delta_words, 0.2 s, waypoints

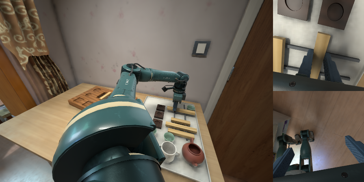R 387 153 -341, 0 100 0, 26 0 -96, 110. L 251 421 542, 0 100 0, 34 0 94, 23. Base. Head 75 29. Camera 1268, 0 48 88, 100 0 0

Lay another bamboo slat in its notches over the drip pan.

R right 0 L left 1 up 15 close 10 B500500500 E499500
